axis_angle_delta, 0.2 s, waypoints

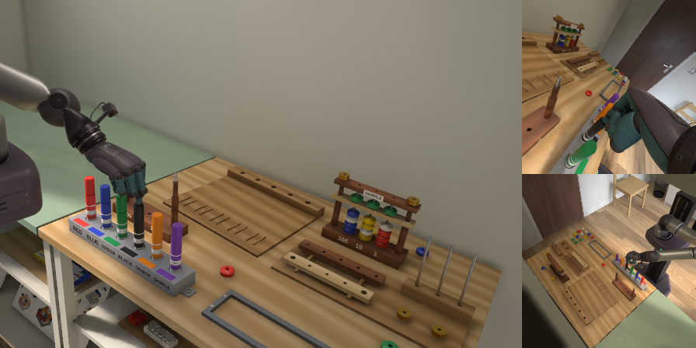R 355 -44 153, 15 -20 -97, 22 -95 23, 0, tips 21 44 80, 17 48 125, 6 43 75, -10 40 66, -23 38 59. Base. Camera -161 -701 616, 75 51 -42, 60 -79 11

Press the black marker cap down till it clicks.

position: 0.0 2.7 1.3; rotation: -0.08 0.60 0.80 0.7; thumb: 0.0 0.0 0.0; index: 0.0 0.0 0.0; middle: 0.0 0.0 0.0; ring: 0.0 0.0 0.1; little: 0.0 0.0 0.0
base: -0.1 0.0 0.0
